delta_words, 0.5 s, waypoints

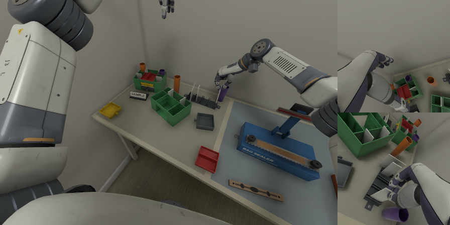R 277 395 522, 3 100 -1, -88 3 48, 0, tips 15 40 124, 23 53 125, 7 53 125, -9 41 58, -21 41 53. L -3 96 612, 0 100 0, -24 0 -97, 96, tips 15 12 123, 21 -106 124, 4 -106 125, -13 -107 122, -28 -104 102. Base. Head 14 49. Camera 534, 0 75 66, 100 0 0

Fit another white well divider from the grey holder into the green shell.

R left 96 up 55 near 46 tipnear 1 ccw 28 tipleft 2t502513495i499493497m499495497r499501499l500501499 L right 0 B500500500 E500500
